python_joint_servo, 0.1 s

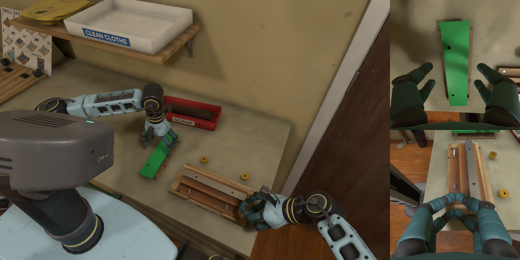R joints 40 107 -54 130 -40 56 -173, 331 -245 869, 6 71 -71, 100 -5 3, 0, tips 18 -6 131, 19 8 130, -19 5 130, -19 -8 130. L joints 85 37 -80 102 -94 99 -27, 463 121 863, 2 3 -100, -4 -100 -3, 79, tips 18 47 131, 19 -48 131, -19 -47 131, -19 47 131. Torso joints 571. Base. Camera -8 -245 1538, 63 29 -72, 40 -91 -2
right.servo_j([0.704, 1.873, -0.934, 2.266, -0.703, 0.971, -3.013])
right.gripper.move(0.000)
right.move_thumb(0.018, -0.006, 0.131)
right.move_index(0.019, 0.008, 0.130)
right.move_middle(-0.019, 0.005, 0.130)
right.move_ring(-0.019, -0.008, 0.130)
left.servo_j([1.486, 0.640, -1.397, 1.787, -1.639, 1.724, -0.474])
left.gripper.move(0.079)
left.move_thumb(0.018, 0.047, 0.131)
left.move_index(0.019, -0.048, 0.131)
left.move_middle(-0.019, -0.047, 0.131)
left.move_ring(-0.019, 0.047, 0.131)
torso.move(0.571)
base.move(0.000, 0.000, 0.000)

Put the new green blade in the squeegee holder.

right.servo_j([0.793, 1.849, -1.042, 2.247, -0.712, 0.997, -3.017])
right.move_thumb(0.018, -0.004, 0.130)
right.move_index(0.019, 0.004, 0.129)
right.move_middle(-0.019, 0.002, 0.129)
right.move_ring(-0.019, -0.004, 0.129)
left.servo_j([1.465, 0.658, -1.388, 1.815, -1.627, 1.704, -0.411])
left.gripper.move(0.078)
left.move_index(0.019, -0.047, 0.131)
left.move_ring(-0.019, 0.046, 0.131)
torso.move(0.572)
